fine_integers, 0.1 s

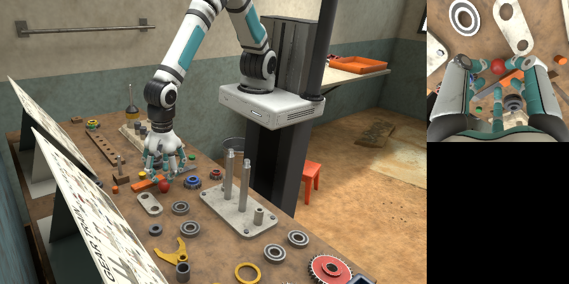R 552 163 63, 0 0 -100, 4 -100 0, 53, tips 0 -35 146, 33 -11 147, 20 28 147, -20 28 147, -32 -11 147. Base. Camera 892 885 572, -52 -73 -45, -82 57 4
55243,16336,6250,31367,642,-20,5319,0,-3466,14626,3270,-1077,14674,2010,2797,14676,-2020,2820,14672,-3245,-1095,14672,0,0,0

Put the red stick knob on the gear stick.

55358,17028,5750,31416,811,-40,5272,0,-3398,14629,3230,-1081,14622,2030,2737,14666,-1969,2817,14605,-3208,-1104,14621,-3,6,2
